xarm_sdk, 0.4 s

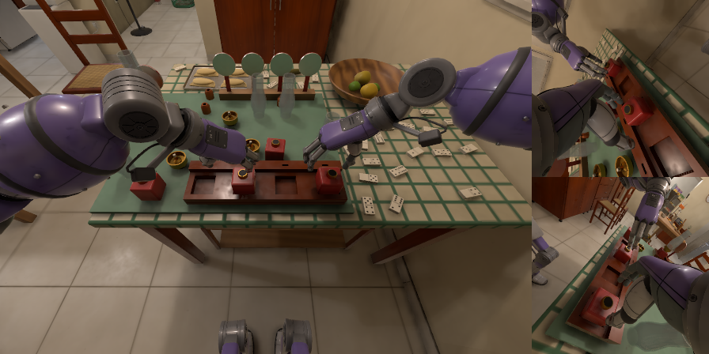R 462 -151 117, 2 1 -100, 3 100 1, 70, tips 15 4 124, 23 89 126, 7 88 126, -10 42 59. L 448 84 133, 36 12 -92, -4 99 11, 73, tips 15 -4 125, 24 -92 126, 7 -91 125, -10 -42 59. Base. Head 0 56. Camera 174 -1 484, 57 0 -82, 0 -100 0
right.set_servo_cartesian([461.7, -151.4, 116.7, 179.6, 1.3, 178.1])
right.set_gripper_position(618)
right.move_thumb(15.1, 4.0, 124.4)
right.move_index(23.4, 89.1, 126.0)
right.move_middle(6.8, 88.5, 125.7)
right.move_ring(-9.9, 42.0, 58.6)
left.set_servo_cartesian([448.5, 83.6, 133.0, 173.0, 21.4, 179.6])
left.set_gripper_position(642)
left.move_thumb(14.6, -3.9, 124.7)
left.move_index(24.3, -91.6, 125.7)
left.move_middle(6.6, -91.2, 125.5)
left.move_ring(-9.9, -41.8, 59.0)
base.move(0.0, 0.0, 0.0)
head.move(-0.1, 55.6)

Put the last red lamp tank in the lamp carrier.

right.set_servo_cartesian([529.2, -78.8, 126.6, 179.7, 0.3, 174.3])
right.set_gripper_position(685)
right.move_thumb(15.2, 0.4, 124.3)
right.move_index(23.4, 92.5, 125.9)
right.move_middle(6.7, 92.4, 125.6)
right.move_ring(-9.9, 40.3, 65.7)
left.set_servo_cartesian([447.5, 206.8, 139.0, 176.9, 9.7, 180.3])
left.set_gripper_position(813)
left.move_thumb(14.6, 6.6, 124.6)
left.move_index(23.3, -99.5, 125.6)
left.move_middle(6.6, -100.4, 125.4)
left.move_ring(-9.9, -40.4, 65.3)
base.move(0.2, 0.2, 0.0)
head.move(-0.1, 55.5)
